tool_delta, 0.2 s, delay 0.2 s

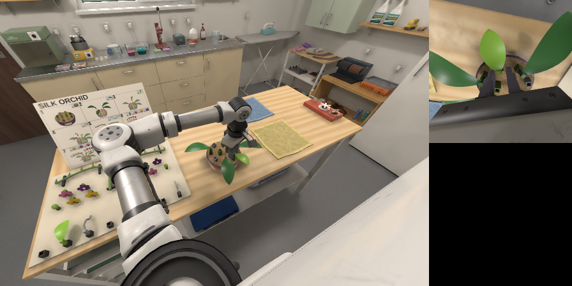R 80 517 441, 0 100 0, -65 0 -76, 24. Base. Camera 606, 0 72 70, 100 0 0

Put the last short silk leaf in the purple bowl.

R500501483 B500500500
